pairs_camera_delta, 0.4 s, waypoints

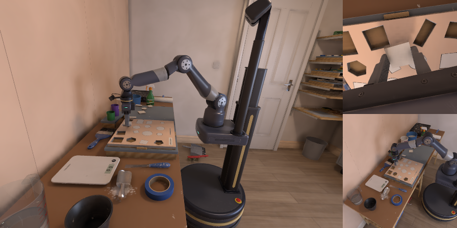R -255 47 908, -7 94 34, -19 -35 92, 43. Base. Camera 484, 7 -94 -34

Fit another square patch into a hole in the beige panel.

position x=-25 y=+25 z=-40 rotation rx=-0.6 ry=+1.3 rz=+0.8 grip=-6 | base forward=+0 left=+0 turn_left=+0.0
